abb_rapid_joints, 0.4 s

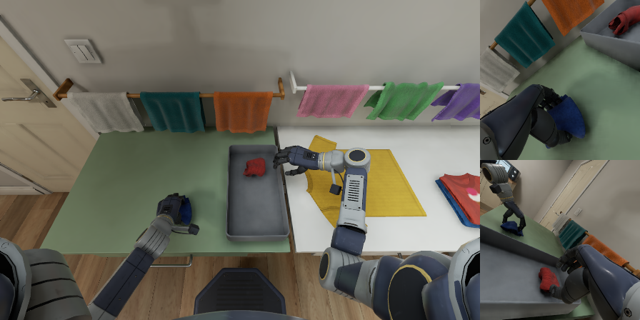R joints 22 18 -2 77 66 -91 -85, 486 -154 953, 17 44 -88, 33 82 47, 37, tips 15 21 124, 21 73 125, 4 73 125, -13 73 122, -28 76 109. L joints -44 -33 25 101 -21 -30 47, 375 228 827, 19 1 -98, -98 -8 -19, 55, tips 15 -12 124, 21 -82 126, 4 -82 125, -13 -83 122, -28 -85 109. Torso joints 709. Base. Head 0 55. Camera 104 0 1559, 57 0 -82, 0 -100 0
T_ROB_R: MoveAbsJ [22.4,18.0,-1.8,77.0,65.6,-91.2,-85.1], vmax, fine, tool0;
T_ROB_R: g_MoveTo 36.9;
T_ROB_R: Set_thumb [14.8,20.9,124.4];
T_ROB_R: Set_index [21.2,72.9,125.2];
T_ROB_R: Set_middle [3.9,72.6,125.1];
T_ROB_R: Set_ring [-12.7,73.1,121.7];
T_ROB_R: Set_little [-27.7,75.6,109.3];
T_ROB_L: MoveAbsJ [-44.4,-32.6,24.9,101.0,-21.2,-30.3,47.1], vmax, fine, tool0;
T_ROB_L: g_MoveTo 55.3;
T_ROB_L: Set_thumb [14.8,-11.9,124.2];
T_ROB_L: Set_index [20.8,-82.1,125.8];
T_ROB_L: Set_middle [3.9,-82.3,125.2];
T_ROB_L: Set_ring [-12.7,-82.6,121.7];
T_ROB_L: Set_little [-27.6,-84.8,109.3];
Set_torso [708.6];
Set_base [0.0,0.0,0.0];
Set_head [0.0,55.0];

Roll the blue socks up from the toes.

T_ROB_R: g_MoveTo 37.1;
T_ROB_R: Set_thumb [14.9,20.8,124.4];
T_ROB_R: Set_index [21.1,72.2,125.1];
T_ROB_R: Set_middle [4.0,72.6,125.1];
T_ROB_R: Set_ring [-12.6,73.2,121.7];
T_ROB_R: Set_little [-27.6,75.0,109.3];
T_ROB_L: MoveAbsJ [-49.5,-32.5,29.3,102.8,-13.7,-35.8,42.7], vmax, fine, tool0;
T_ROB_L: g_MoveTo 73.2;
T_ROB_L: Set_thumb [14.8,-2.0,124.3];
T_ROB_L: Set_index [20.8,-91.5,125.8];
T_ROB_L: Set_middle [3.9,-91.2,125.2];
T_ROB_L: Set_ring [-12.7,-92.1,121.8];
T_ROB_L: Set_little [-27.3,-91.5,107.8];
Set_base [0.0,0.1,0.0];
